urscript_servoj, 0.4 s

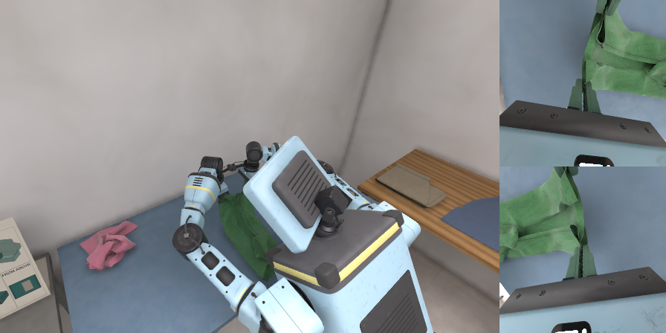R joints 130 14 -72 68 92 -99 -30, 613 -45 130, 2 18 -98, 100 -8 1, 4. L joints 130 17 -73 67 92 -99 -44, 629 78 132, 4 -18 -98, -99 9 -6, 5. Torso joints 269. Base. Camera -112 508 911, 64 -51 -57, -61 -79 2
servoj([2.2610, 0.2391, -1.2645, 1.1917, 1.5998, -1.7352, -0.5186]) # right
rq_move(246) # right
servoj([2.2736, 0.2976, -1.2826, 1.1735, 1.6094, -1.7193, -0.7661]) # left
rq_move(244) # left
set_torso([0.269])
set_base([0.000, 0.000, 0.0000])

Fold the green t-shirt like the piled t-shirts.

servoj([2.2906, 0.3129, -1.2607, 1.4108, 1.6024, -1.7241, -0.4081]) # right
rq_move(255) # right
servoj([2.2960, 0.3898, -1.2697, 1.4153, 1.6246, -1.7034, -0.5630]) # left
rq_move(255) # left
set_torso([0.270])
